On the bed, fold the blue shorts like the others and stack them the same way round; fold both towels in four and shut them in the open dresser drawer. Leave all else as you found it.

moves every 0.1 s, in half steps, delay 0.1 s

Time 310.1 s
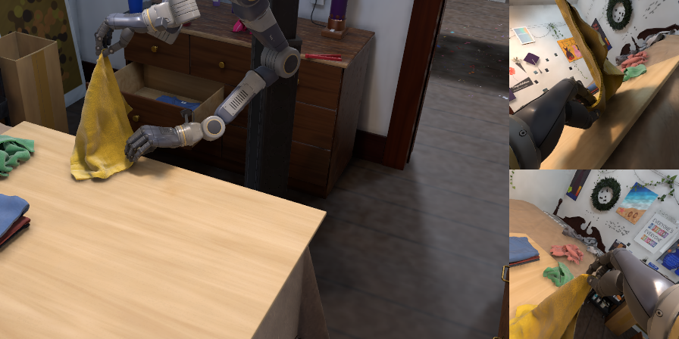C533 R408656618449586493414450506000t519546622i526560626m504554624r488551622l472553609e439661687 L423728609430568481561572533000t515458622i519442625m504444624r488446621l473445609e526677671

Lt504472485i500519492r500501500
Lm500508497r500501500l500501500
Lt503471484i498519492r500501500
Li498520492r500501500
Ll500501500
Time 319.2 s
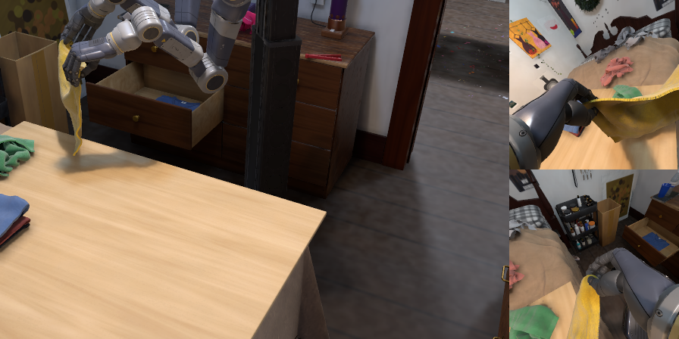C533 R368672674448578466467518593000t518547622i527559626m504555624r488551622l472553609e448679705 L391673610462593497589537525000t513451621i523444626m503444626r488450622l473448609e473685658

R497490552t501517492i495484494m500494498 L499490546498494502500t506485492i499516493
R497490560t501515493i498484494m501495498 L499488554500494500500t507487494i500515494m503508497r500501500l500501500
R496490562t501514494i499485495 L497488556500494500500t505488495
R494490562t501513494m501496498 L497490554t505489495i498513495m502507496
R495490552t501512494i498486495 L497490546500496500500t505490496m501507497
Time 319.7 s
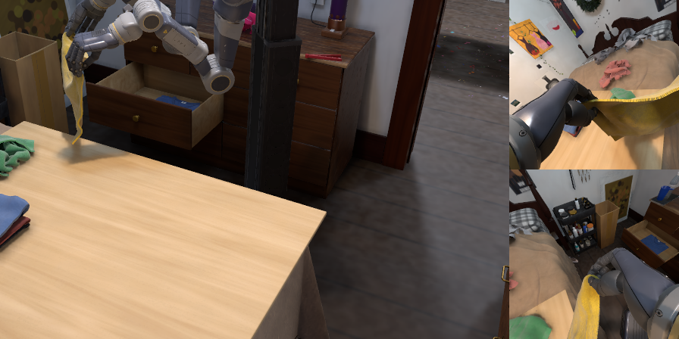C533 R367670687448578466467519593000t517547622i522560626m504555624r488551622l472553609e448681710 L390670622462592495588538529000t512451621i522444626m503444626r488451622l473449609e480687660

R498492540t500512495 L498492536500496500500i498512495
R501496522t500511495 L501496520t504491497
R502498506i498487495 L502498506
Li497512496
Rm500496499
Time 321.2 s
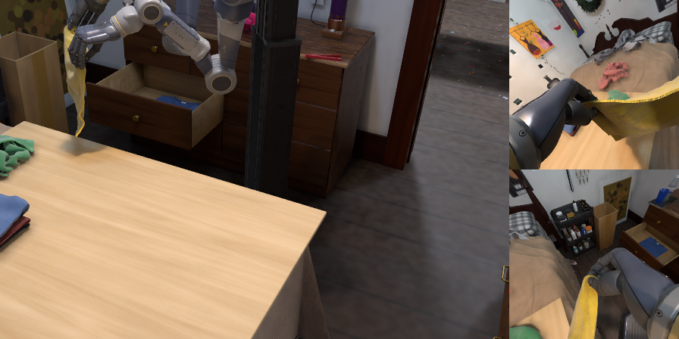C533 R366669696448578466467518593000t517546622i521560626m503554625r488550622l472553609e447682713 L389669630462592494587538531000t512451621i522443626m503443626r488452622l473450609e482687660

B497504507
L502498500 B493510517
R506498498500500500500 B489518528
B484525539
B480530549
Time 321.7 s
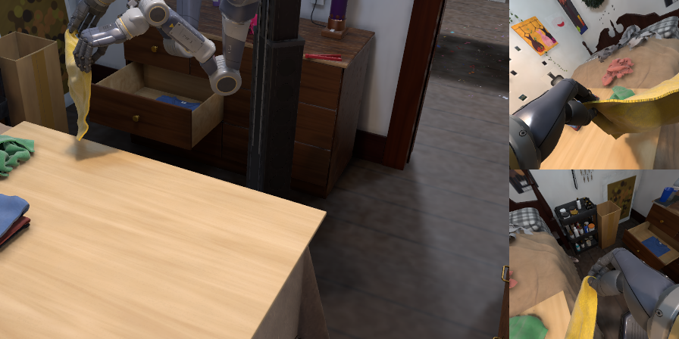C533 R371669684450578462462519590000t517546622i521560626m503554625r488550622l472553609e453682704 L398669620463592491585538536000t512451621i522443626m503443627r488452622l473450609e492687654

R506496496 B476534558
B473539564
B471542569
B469544574
B468545577
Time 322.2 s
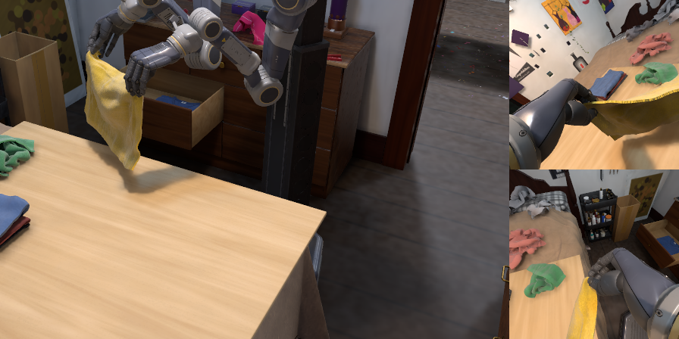C533 R396669645459578453443519580000t517546622i521560626m503554625r488550622l472553609e470682684 L437669588465592484576538553000t512451621i522443627m503443627r488452622l473450609e518687643

B468545577
B468544575
B469543572
B472540567
B475536561
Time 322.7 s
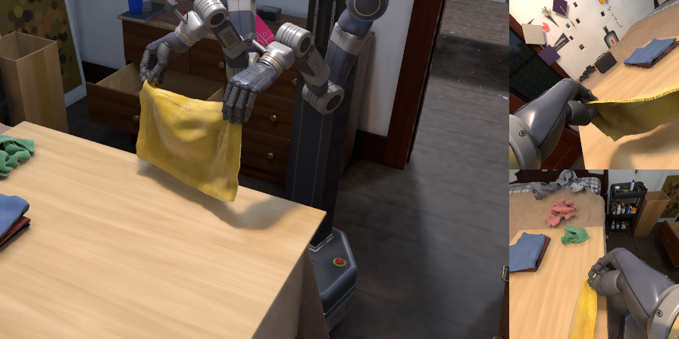C533 R448669600476578443421518559000t517546623i521560626m503554625r488550622l472553609e508682659 L504669559472592474555538574000t512451621i522443627m503443627r488452622l473450609e567687636

B478532553
B482527544
B487521535
B491515524
B495508512
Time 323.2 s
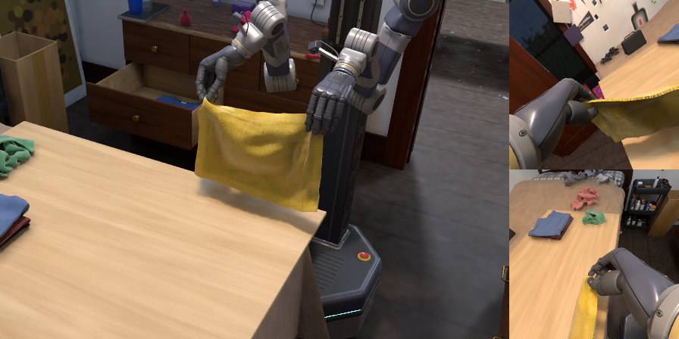C533 R481669583486578439412518544000t517545623i521560626m503554625r488550622l472553609e528682652 L544669552477592469541538583000t512451621i522443627m503443627r488452622l473450609e589687639

hold
hold
hold
hold
hold
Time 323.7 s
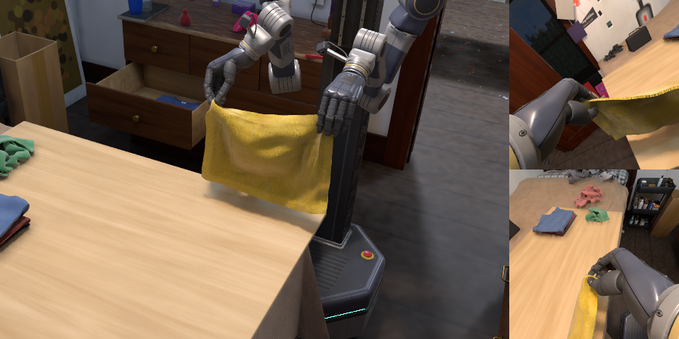C533 R482669582487578439412519543000t517545623i521560626m503554625r488550622l472553609e529682652 L546669552477592469540538583000t512451621i522443627m503443627r488452622l473450609e590687639

hold
hold
hold
hold
hold
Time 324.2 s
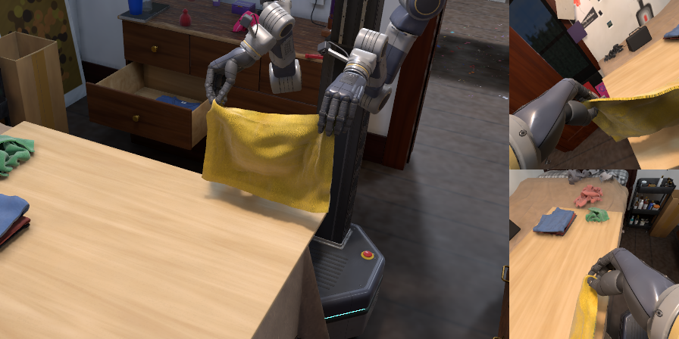C533 R483669582487578439412519543000t517545623i521560626m503554625r488550622l472553609e529682652 L546669552477592469540538583000t512451621i522443627m503443627r488452622l473450609e590687639

hold
hold
hold
hold
hold
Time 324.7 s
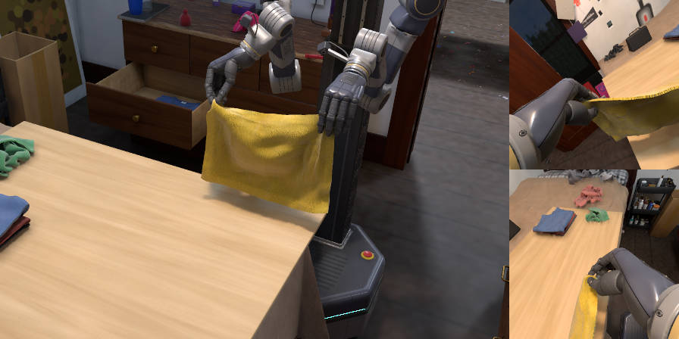C533 R483669582487578439412519543000t517545623i521560626m503554625r488550622l472553609e529682652 L546669552477592469540538583000t512451621i522443627m503443627r488452622l473450609e590687639

hold
hold
hold
hold
hold
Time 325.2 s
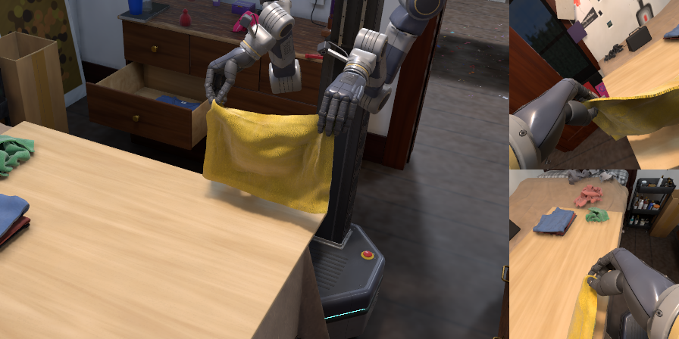C533 R483669582487578439412519543000t517545623i521560626m503554625r488550622l472553609e529682652 L546669552477592469540538583000t512451621i522443627m503443627r488452622l473450609e590687639

hold
hold
hold
hold
hold
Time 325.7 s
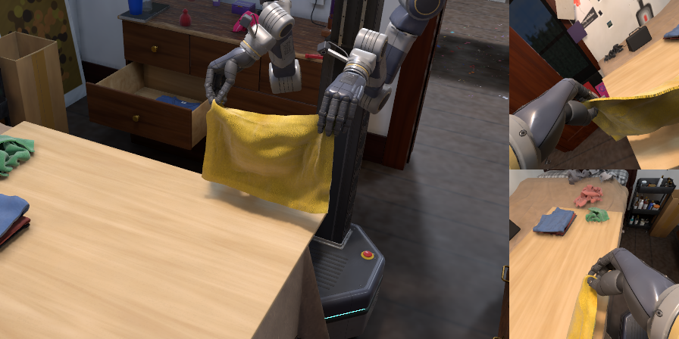C533 R483669582487578439412519543000t517545623i521560626m503554625r488550622l472553609e529682652 L546669552477592469540538583000t512451621i522443627m503443627r488452622l473450609e590687639

hold
hold
hold
hold
hold
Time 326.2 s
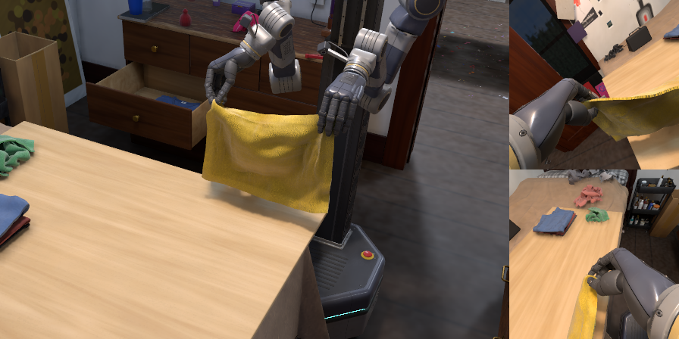C533 R483669582487578439412519543000t517545623i521560626m503554625r488550622l472553609e529682652 L546669552477592469540538583000t512451621i522443627m503443627r488452622l473450609e590687639

R505504514 L507502512502500498500
R509510525500498498500 L515508521504498496500
R510514529502498496500 L521510525506498494500
R510516531 L521512525506498492500
R510520529502498498500 L519516525508498492500
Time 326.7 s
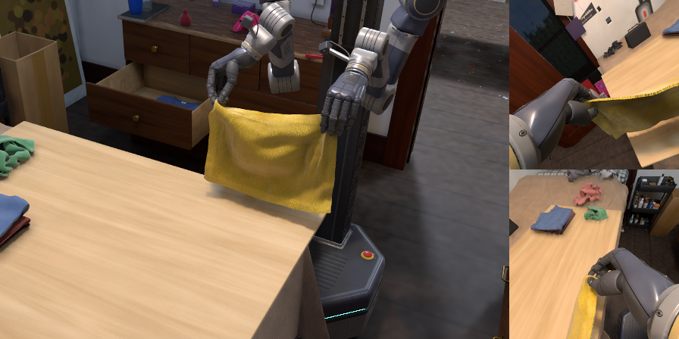C533 R485672587489579440411520542000t517545623i521560626m503554625r488550622l472553609e528685658 L550671556481594472540534585000t512451621i522443627m503443627r488452622l473450609e595688640

R507524524502498496500 L517518521510498493500
R505526518502498494500 L515520517511498491500
R503526512504498496500 L513522513511498491500
R500528502504498496500 L508524508511498491500
R494530492504498496500 L504528500513498489500
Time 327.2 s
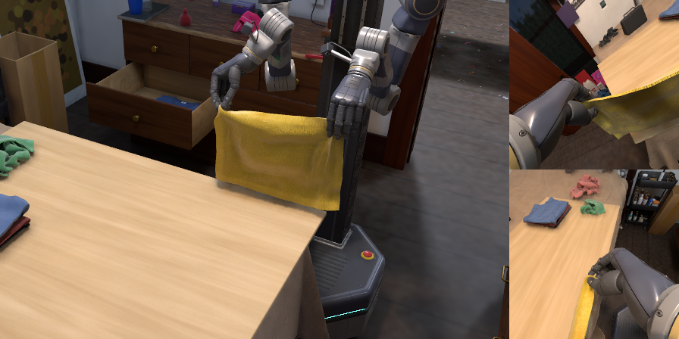C533 R486679592493581442411521541000t517545623i521560626m503554625r488550622l472553609e526687665 L554677561489597481541522588000t512451621i522443627m503443627r488452622l473450609e597688640

R487530477506500496500 L495530486515498489500
R484530465506500494500 L487532473517498491500
R480524461508500494500 L482530463514500495500
R480516459508500494500 L480526459510500495500
R480514457508500494500 L481520455508500496500
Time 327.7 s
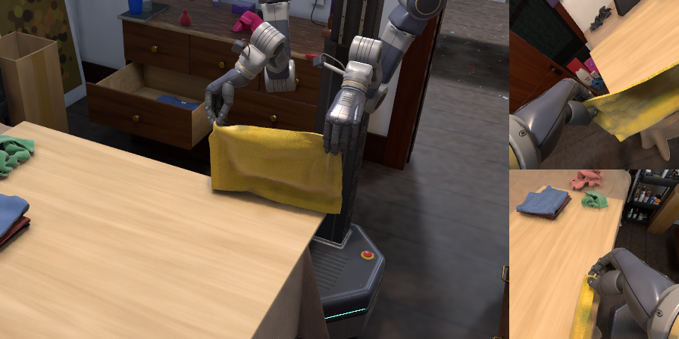C533 R482687583497585447412523542000t517545623i521560626m503554625r488550622l472553609e527685657 L551686554497600494541506591000t512451621i522443627m503443627r488452622l473450609e583684636

R480514457508500496500 L481516453506500496500e447474473
R480516459508500496500 L481516455504500498500e455476473
R482520461506500494500 L480520457504500498500
R484526465506500494500 L482526459
R484528467508500496500 L484530463
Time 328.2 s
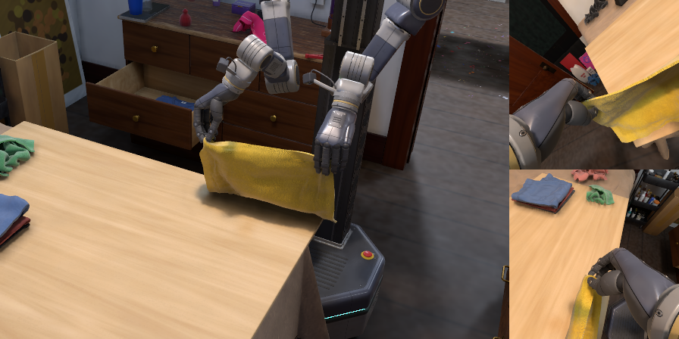C533 R478692572501589454413524544000t517545623i521560626m503554625r488550622l472553609e527680647 L546691543500600500542500591000t512451621i522443627m503443627r488452622l473450609e573679630

R486530469508500496500 L486532469
R487530473506500496500 L488532471
R489530477506500496500 L489532475
R491530481504500498500 L489532481
R493530486504500498500 L493532486
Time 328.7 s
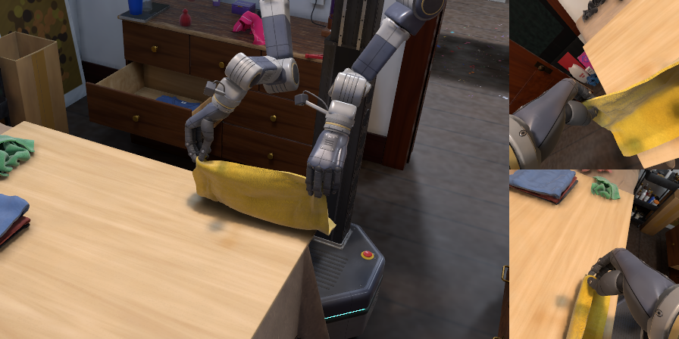C533 R474702563505592461414524546000t517545623i521560626m503554625r488550622l472553609e524676639 L542701533500600501542499591000t512451621i522443627m503443627r488452622l473450609e572678625

R495528490504500498500 L495530488
R496526492504500498500 L497528490
R496524492502500498500 L496526492
R496520494502500498500 L498524494
R498516498 L498520498
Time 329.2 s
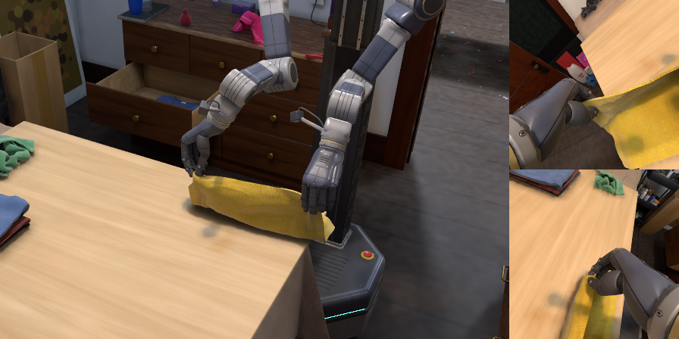C533 R472710560507593464415524547000t517545623i521560626m503554625r488550622l472553609e522674636 L540709529500600500542500591000t512451621i522443627m503443627r488452622l473450609e573678624

R500508500 L500510500
hold
hold
hold
hold
R504502508 L502502504496500502500
